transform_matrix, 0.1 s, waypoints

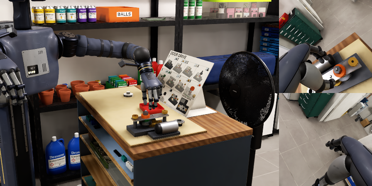R 454 -354 306, 0 0 -100, 100 0 0, 96, tips 15 -12 123, 21 106 124, 4 106 125, -13 107 122, -28 104 102. L 547 235 135, 0 0 -100, -87 50 0, 49, tips 15 -15 125, 24 -79 125, 6 -79 125, -10 -40 66, -21 -39 60. Base. Camera 1283 -882 590, -55 78 -29, 82 58 0
right matrix: 0.000 1.000 -0.001 0.454 1.000 0.000 0.000 -0.354 0.000 -0.001 -1.000 0.306; gripper: 0.096; thumb: 0.015 -0.012 0.123; index: 0.021 0.106 0.124; middle: 0.004 0.106 0.125; ring: -0.013 0.107 0.122; little: -0.028 0.104 0.102
left matrix: -0.501 -0.865 0.004 0.547 -0.865 0.501 0.004 0.235 -0.005 -0.001 -1.000 0.135; gripper: 0.049; thumb: 0.015 -0.015 0.125; index: 0.024 -0.079 0.125; middle: 0.006 -0.079 0.125; ring: -0.010 -0.040 0.066; little: -0.021 -0.039 0.060
base: 0.000 0.000 0.000

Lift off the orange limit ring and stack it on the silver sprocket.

right matrix: 0.000 1.000 0.000 0.454 1.000 0.000 0.000 -0.353 0.000 0.000 -1.000 0.307
left matrix: -0.495 -0.869 0.003 0.539 -0.869 0.495 0.003 0.224 -0.004 -0.001 -1.000 0.118; gripper: 0.050; thumb: 0.015 -0.014 0.124; index: 0.023 -0.079 0.125; ring: -0.010 -0.040 0.067; little: -0.022 -0.040 0.058
base: 0.000 0.000 -0.001
